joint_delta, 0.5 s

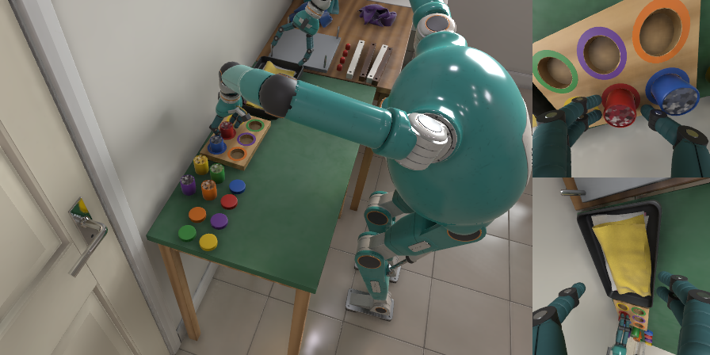R joints 110 98 -85 118 97 -49 -131, 533 -271 137, 40 32 -86, -92 14 -38, 100, tips 0 -59 146, 12 58 147, -12 57 147. L joints 131 43 -117 77 -66 52 117, 629 77 50, 18 -10 -98, 42 91 -1, 53, tips 0 36 145, 12 -35 146, -12 -35 147. Torso joints 388. Base. Camera 181 1010 1009, 21 -62 -76, -94 -33 1

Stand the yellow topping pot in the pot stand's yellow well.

R500500500500500500500501t500500500i500500500m500500500 L532521510505515540496501t500500500i500500500m500499500 B500500500
